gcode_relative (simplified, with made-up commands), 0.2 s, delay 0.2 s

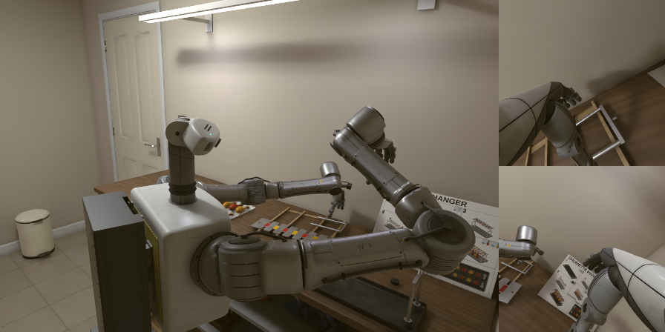R 664 -84 408, 27 9 -96, 91 29 29, 104, tips 8 -18 129, 25 120 131, 6 121 131, -11 121 127. L 878 250 94, -4 -1 -100, -89 -45 4, 104, tips 8 15 131, 25 -117 132, 7 -118 133, -11 -118 129. Base. Camera -198 -713 691, 51 82 -27, 85 -52 2

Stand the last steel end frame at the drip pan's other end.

T1 G91 G1 X0.0 Y0.3 Z0.0
T2 G91 G1 X0.4 Y-0.8 Z-5.1
